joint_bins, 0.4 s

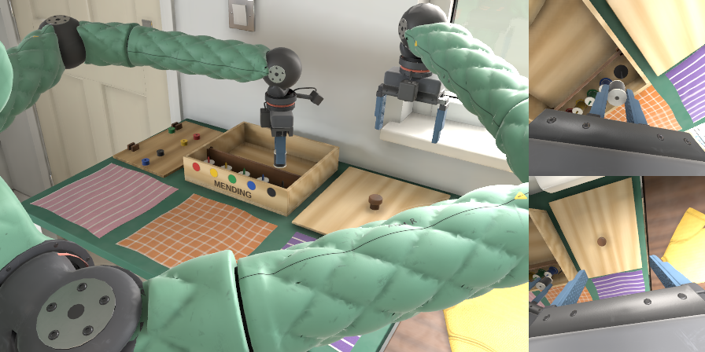R joints 107 49 -93 92 -79 99 -136, 828 -320 233, 0 0 -100, 0 -100 0, 110. L joints 102 23 -97 97 100 -86 19, 768 -51 124, 0 0 -100, -81 -59 0, 29. Torso joints 490. Base. Camera -142 -595 671, 73 47 -50, 54 -84 0

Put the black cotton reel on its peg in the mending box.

128 128 128 128 128 128 128 255 122 127 127 130 123 133 128 53 128 128 128 128
